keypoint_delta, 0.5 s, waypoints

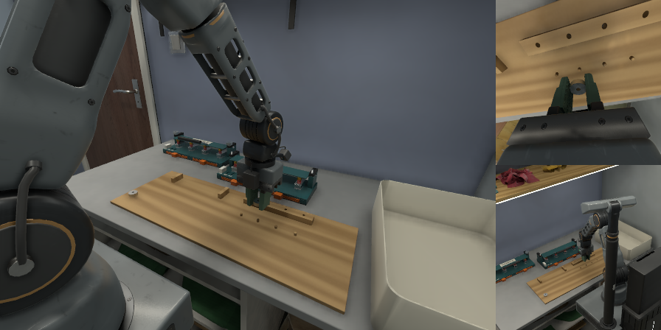R 30 306 466, 0 100 0, 84 0 -54, 23. Base. Camera 377, 0 41 91, 100 -1 0

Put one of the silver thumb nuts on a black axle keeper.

R597461588497500476502499521 B500500500
